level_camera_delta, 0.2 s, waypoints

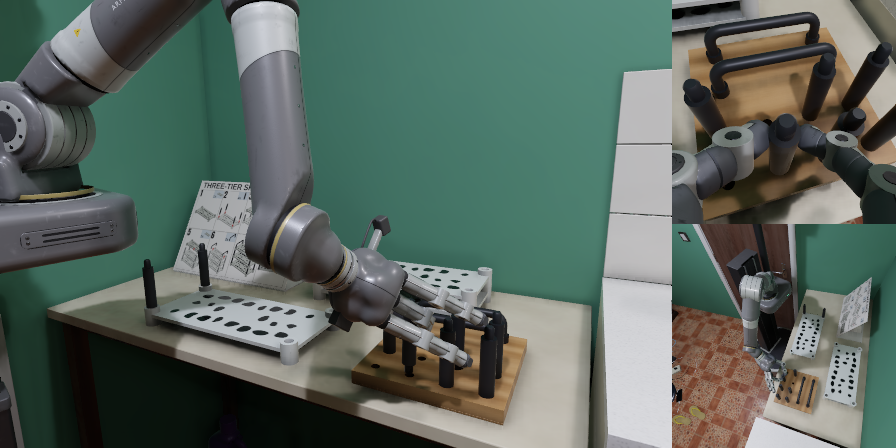R 106 285 662, 59 60 54, 68 -1 -74, 16, tips 0 -21 174, 30 109 169, 0 18 177, -30 109 169. Camera 410, 0 20 98, 100 2 0

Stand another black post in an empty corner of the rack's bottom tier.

R440450560500487500485t500515494i500496502m500473487r500487507
